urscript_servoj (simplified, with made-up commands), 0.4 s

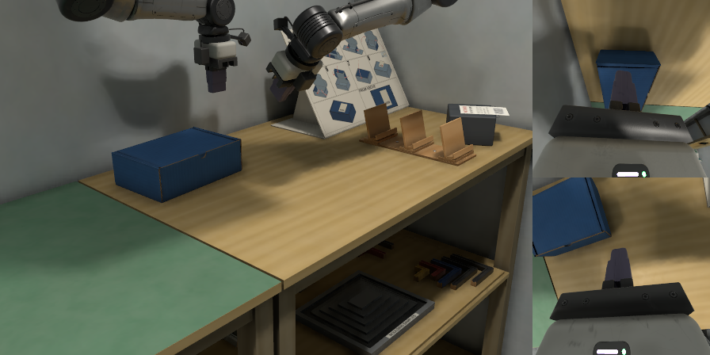R joints 12 47 -93 128 -31 -80 92, 209 -156 191, 64 6 -77, 9 -100 0, 0. L joints 46 0 -90 77 47 -81 -4, 385 -106 177, 0 0 -100, -100 -10 0, 0. Torso joints 670. Base. Camera -798 566 488, 77 -52 -37, -57 -82 -2
right: servoj([0.2037, 0.8124, -1.6195, 2.2348, -0.5365, -1.3992, 1.6041])
right: rq_move(255)
left: servoj([0.8076, 0.0001, -1.5677, 1.3502, 0.8181, -1.4209, -0.0664])
left: rq_move(255)
set_torso([0.670])
set_base([0.000, 0.000, 0.0000])

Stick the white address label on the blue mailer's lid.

right: servoj([0.2035, 0.8121, -1.6199, 2.2346, -0.5374, -1.3983, 1.6046])
right: rq_move(246)
left: servoj([0.8079, -0.0001, -1.5679, 1.3504, 0.8184, -1.4219, -0.0662])
set_base([0.021, -0.109, -0.2112])
